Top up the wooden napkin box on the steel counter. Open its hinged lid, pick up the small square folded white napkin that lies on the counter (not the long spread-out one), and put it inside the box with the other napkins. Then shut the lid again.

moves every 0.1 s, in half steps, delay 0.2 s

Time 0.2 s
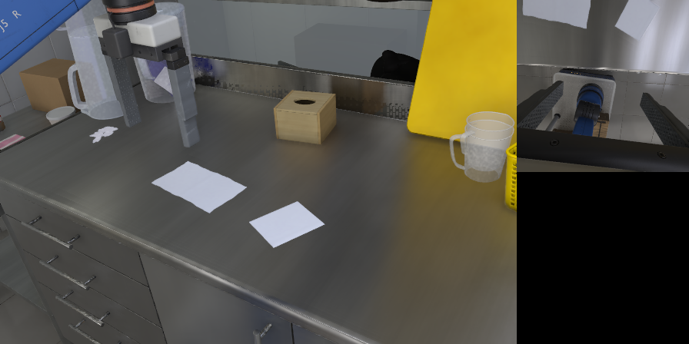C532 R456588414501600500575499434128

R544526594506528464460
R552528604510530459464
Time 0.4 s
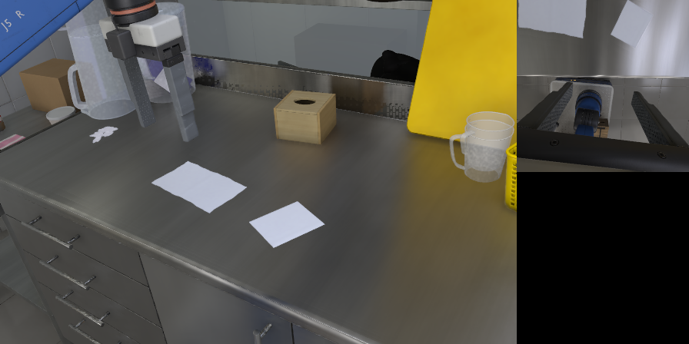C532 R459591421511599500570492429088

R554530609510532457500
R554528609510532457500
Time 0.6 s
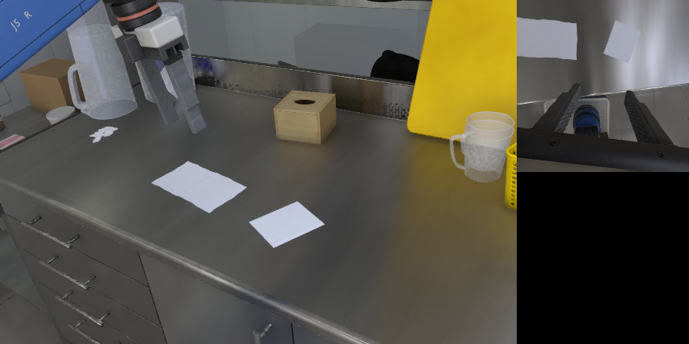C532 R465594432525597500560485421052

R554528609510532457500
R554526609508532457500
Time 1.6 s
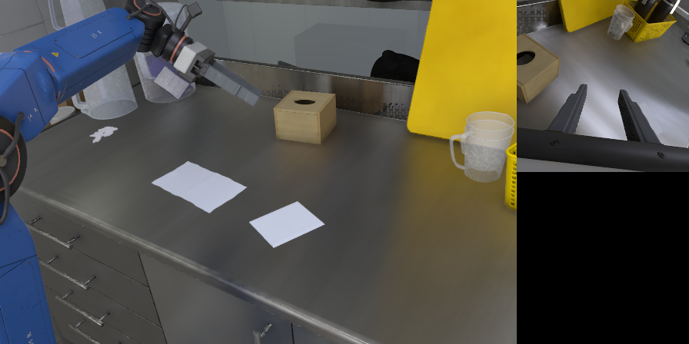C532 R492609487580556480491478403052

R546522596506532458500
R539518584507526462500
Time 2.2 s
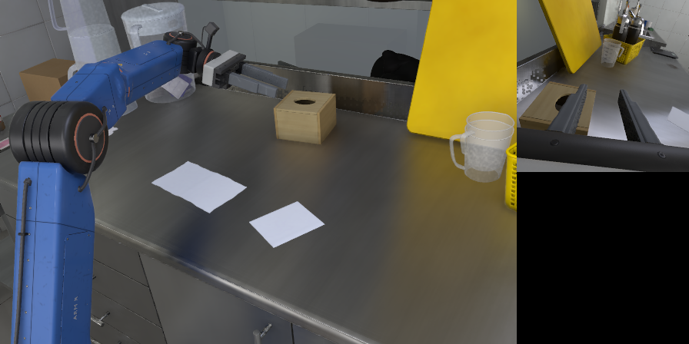C532 R504617516587523456455496411052

hold
hold
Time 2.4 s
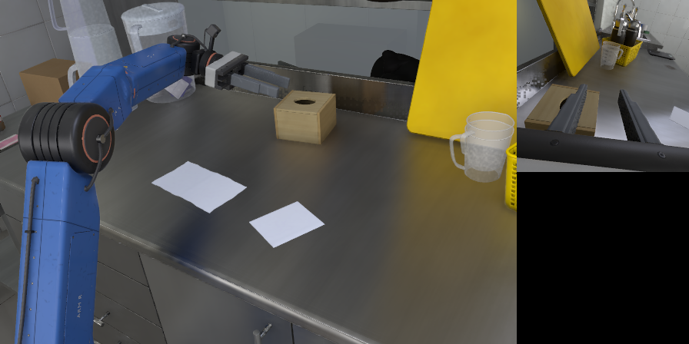C532 R504616516587522455455497411052

R511506499
R527522499
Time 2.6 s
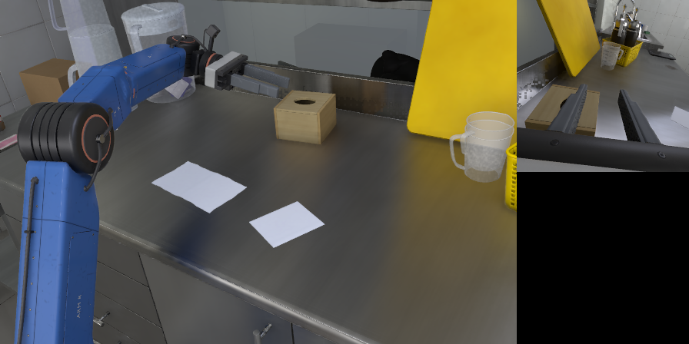C532 R504616516587522456455497411052

R539534501
R541536501
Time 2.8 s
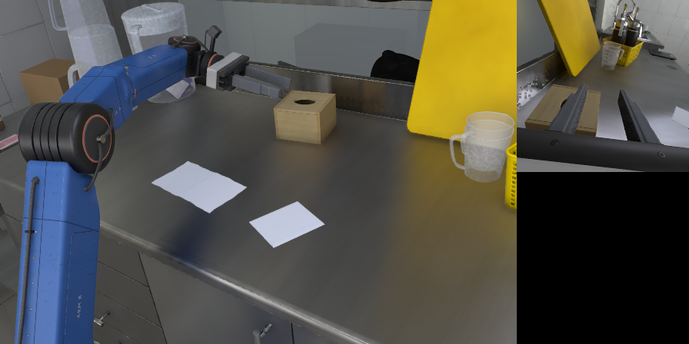C532 R507619517587522456455497411052

R533528501
R519520499499502502500
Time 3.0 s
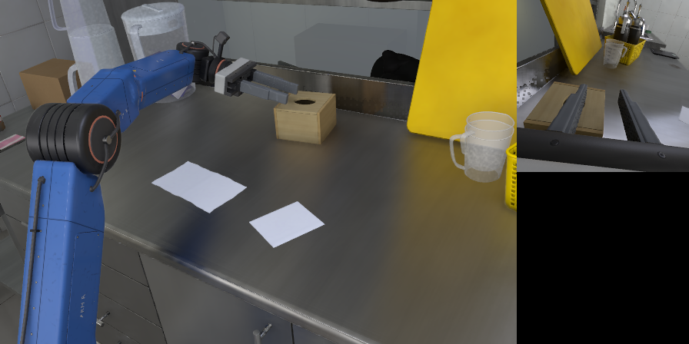C532 R512623517587522456455497411052

R509514498
R505514497500500500500
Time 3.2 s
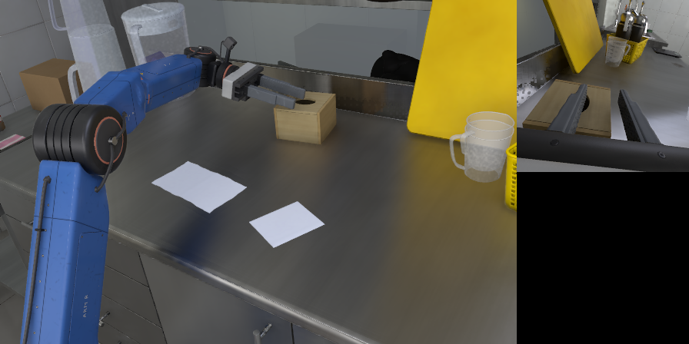C532 R514626517586522455455496411052

R503506497
R501500496
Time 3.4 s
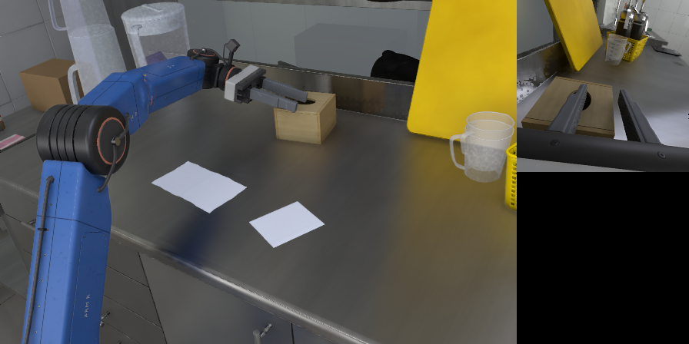C532 R515628517586522455454496411052

hold
R499496498500500500497
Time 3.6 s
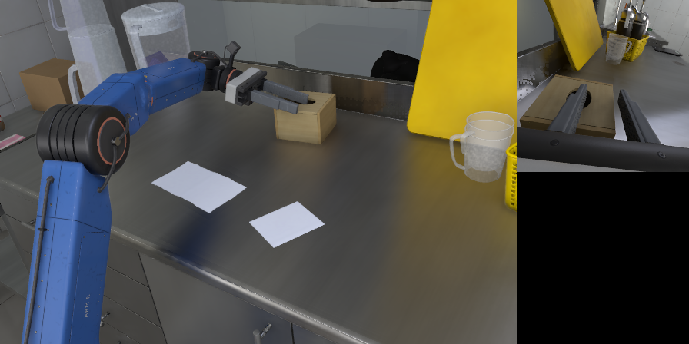C532 R515628517586522455455496411052

hold
hold
hold
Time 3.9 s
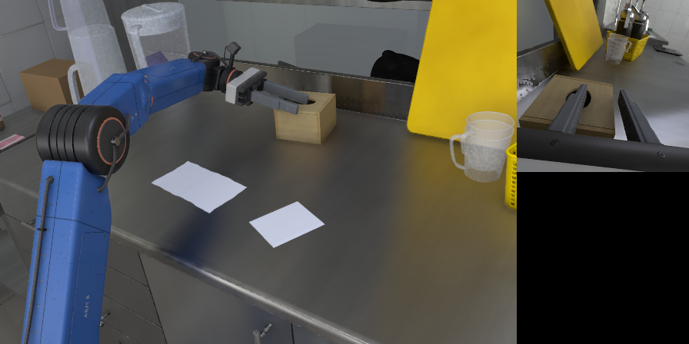C532 R515628517586522455455496411052

R501496498502500501497
hold
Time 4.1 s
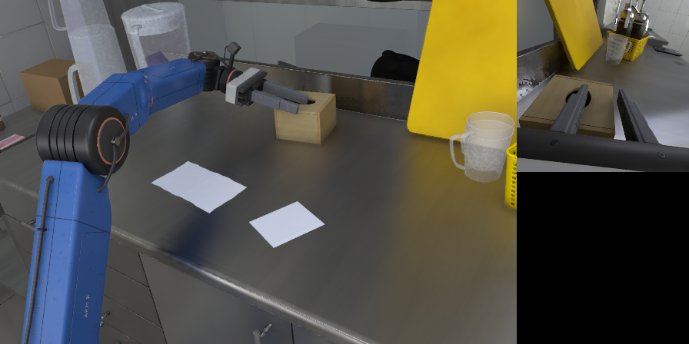C532 R515628517586522455455496411049

R499496498500500500497
R498496499
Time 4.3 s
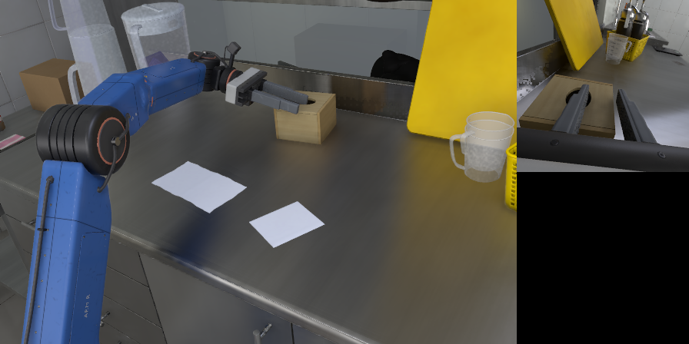C532 R515628517586523455455497411046

R498496499500500500497
hold
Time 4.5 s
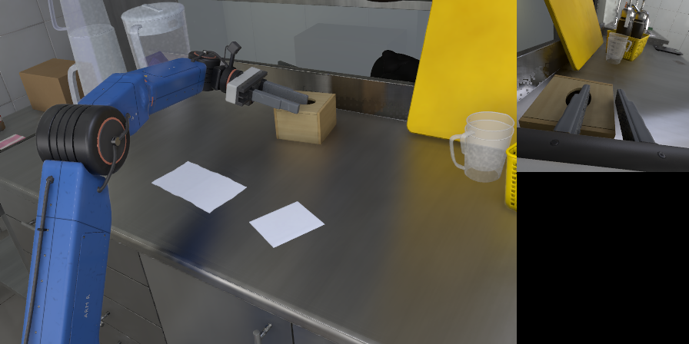C532 R515628517586523455455496411043

R499496498500500500497
hold
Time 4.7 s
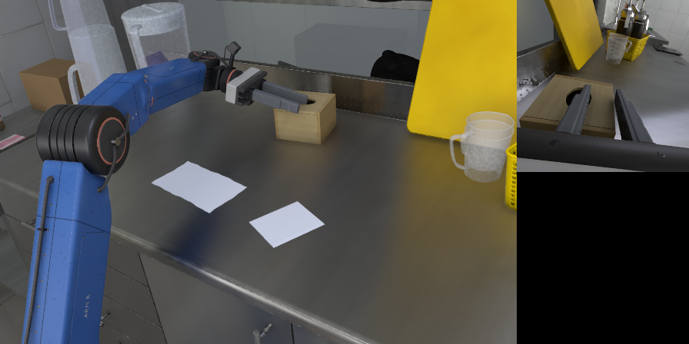C532 R515628517586523455455497411040

R500496500500500500497
hold
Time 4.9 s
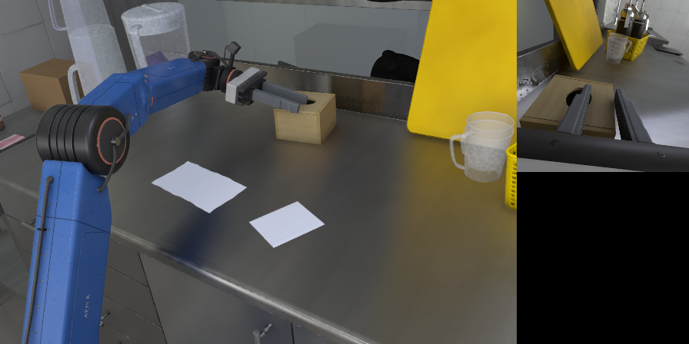C532 R515628517586523455455497411039

R499496498
R499496498500500500497
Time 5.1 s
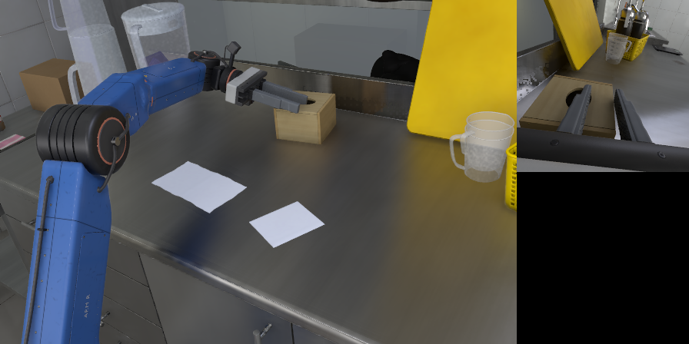C532 R515628517586523455454497411038

hold
hold
hold
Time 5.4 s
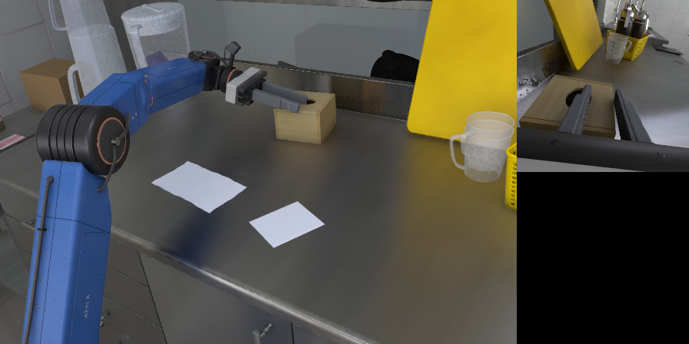C532 R515628517586523455454497411038

hold
hold
R499492498
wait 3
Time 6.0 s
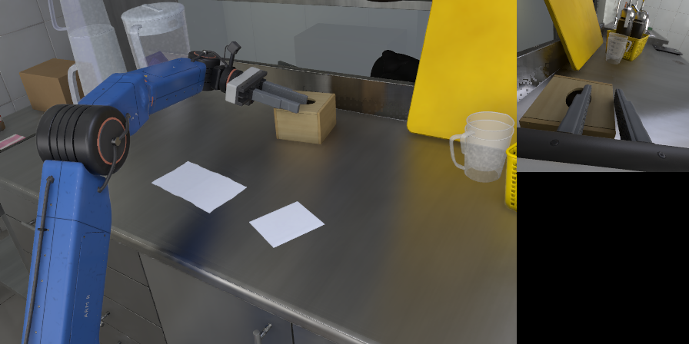C532 R515628517586523455454497411038

R499490498493498502500
R501484498486496506500
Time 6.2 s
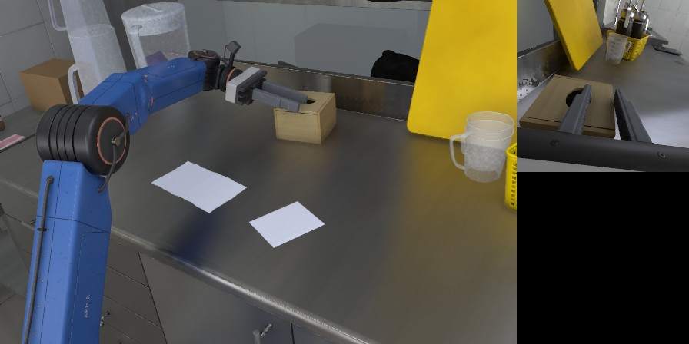C532 R515628517586523455454496411038

R502476499476494510500
R504470499469490514500
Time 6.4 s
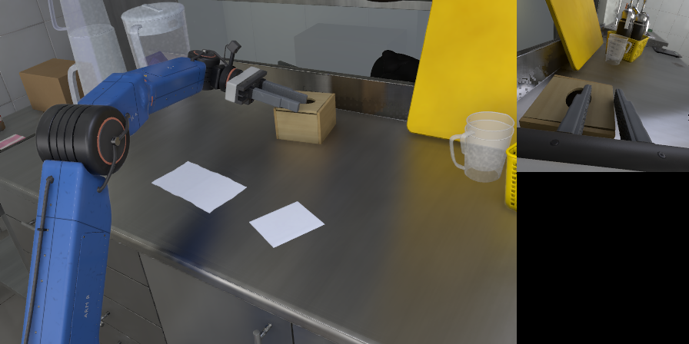C532 R515627517586523455456491411038

R506468502464486517500
R506466502462482516500
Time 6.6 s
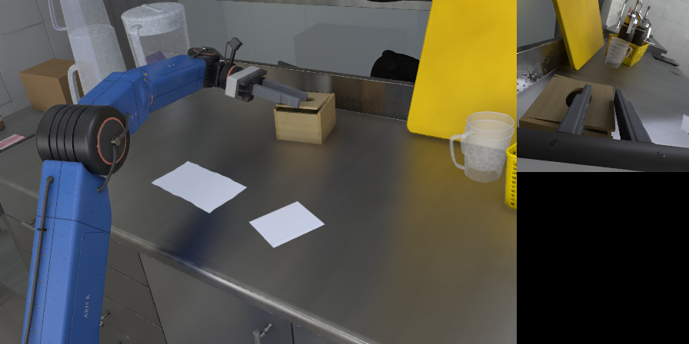C532 R516624517587522455460478411038

R505468504461480514500
R505468505459480511500
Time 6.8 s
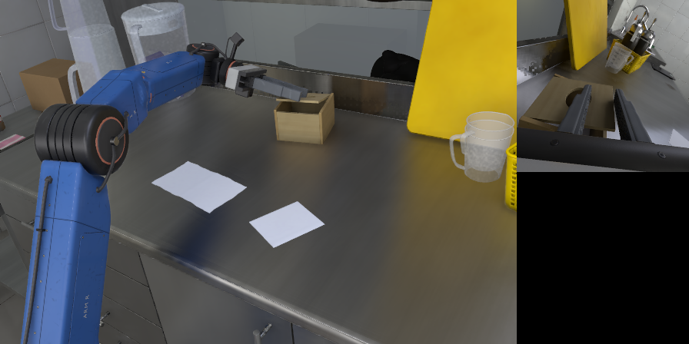C532 R516621517588521458467463413038

R506472510459480511500
R505472512459478511500
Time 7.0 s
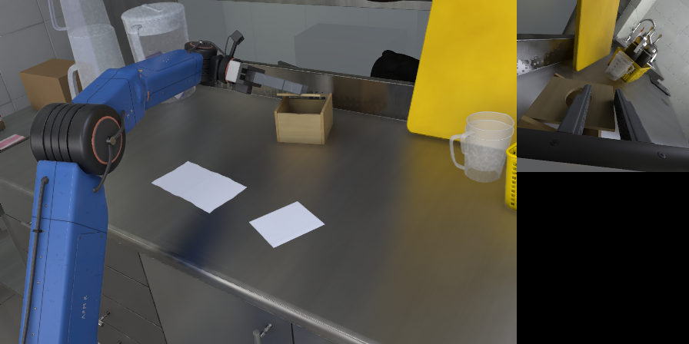C532 R517618518590519461475449418038

R504474514458478509500
R502476515459480507500
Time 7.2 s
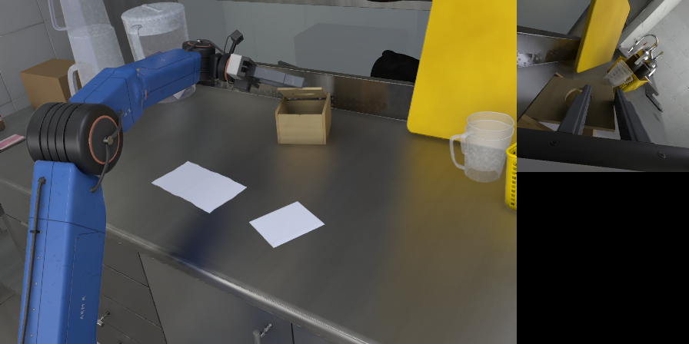C532 R518616520592518465484436425038

R501478519457482504500
R498480522455484504500
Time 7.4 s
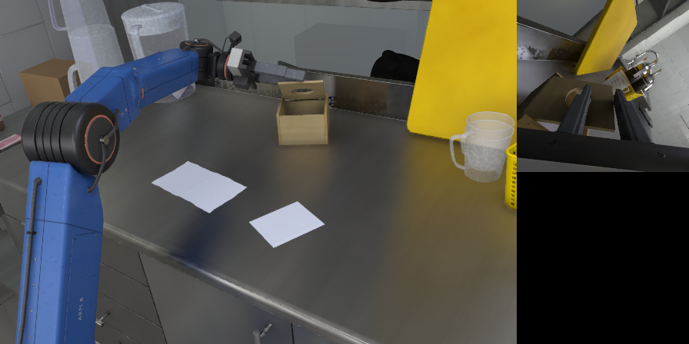C532 R518614521594515470491424435038

R497484524455488504500
R499486527453490503500
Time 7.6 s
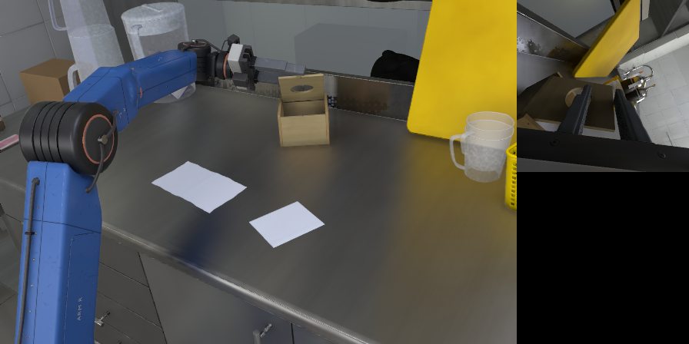C532 R518612524596512473496414449038

R500490531453494503500
R499492533453498503500
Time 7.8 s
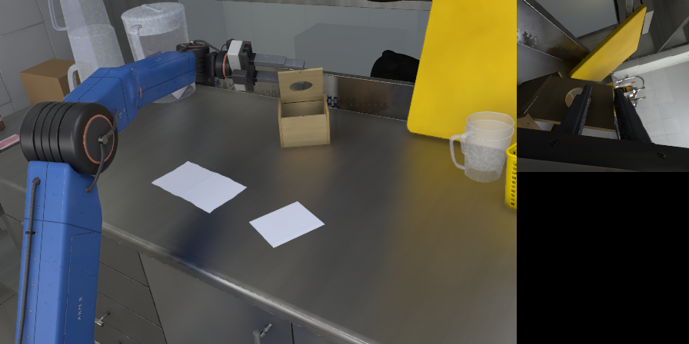C532 R518611527596508474498407464038

R501496534453498503500
R501500534453498503500
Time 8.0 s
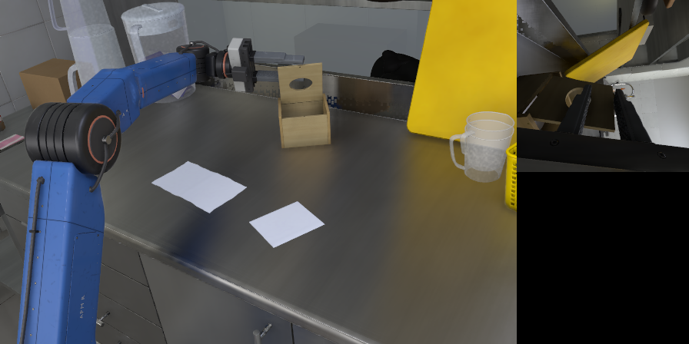C532 R518610530596504474499402481038

R501504532453500503500
R501506532455500504500
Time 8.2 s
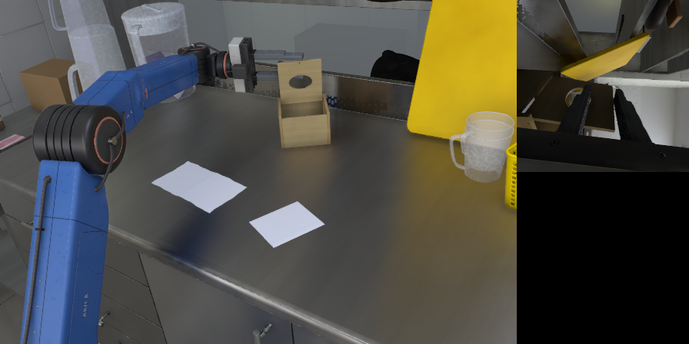C532 R518610534596500474500400499038

R503506526463498504500
R503506518472498503512
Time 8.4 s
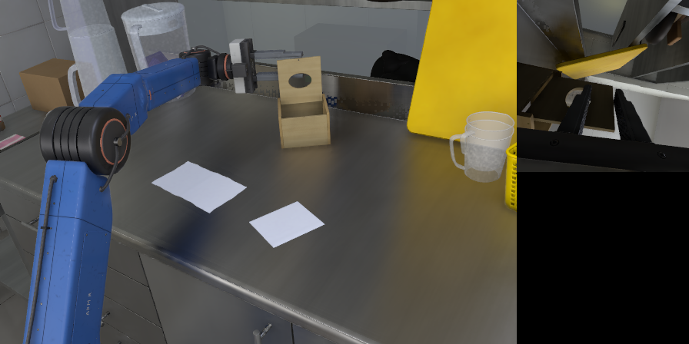C532 R518610538596496473500401516038

R502504509
R501502502497500503500
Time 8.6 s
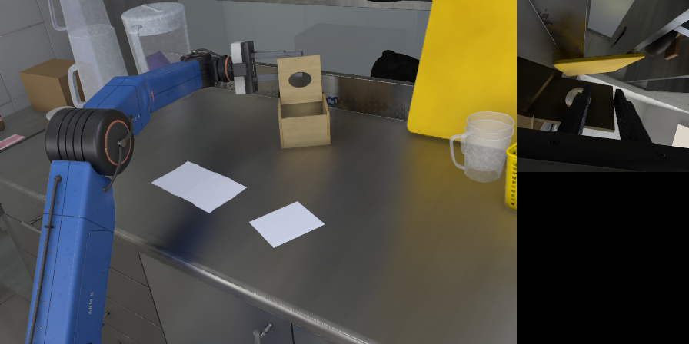C532 R518611540596493474500404528038

hold
hold
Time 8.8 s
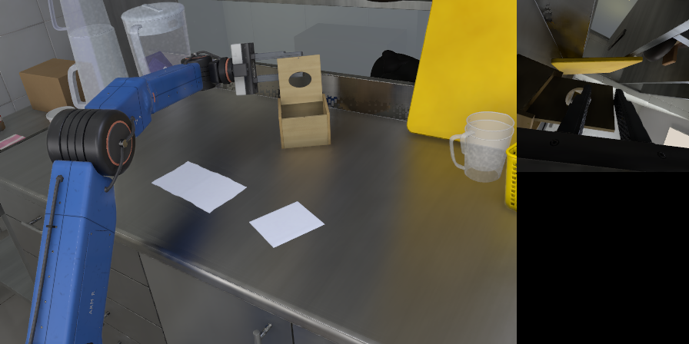C532 R518611540596493475501405530038

hold
hold
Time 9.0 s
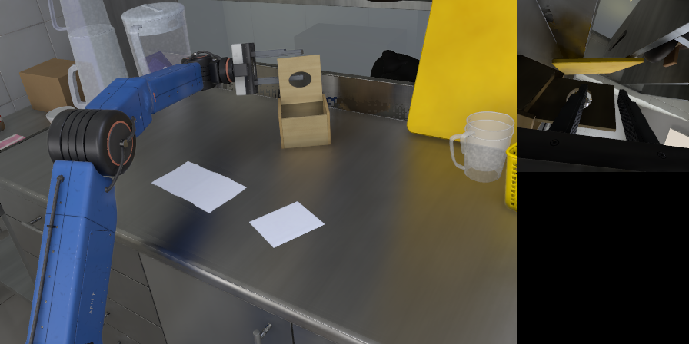C532 R518612540596494474501405530050

hold
R480496513
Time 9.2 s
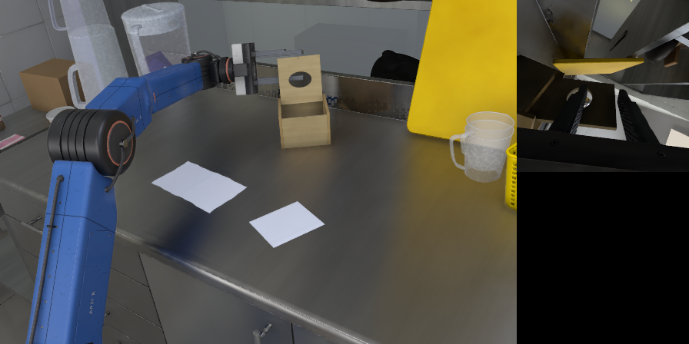C532 R518612540597494475502404529050

R457498525
R429498522
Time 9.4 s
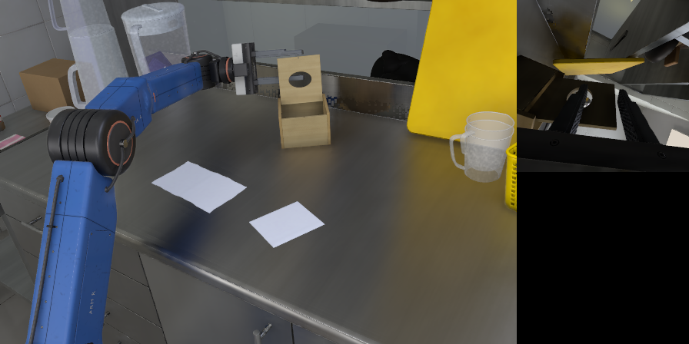C532 R517612541597494475502404529050

R410494504
R403490477
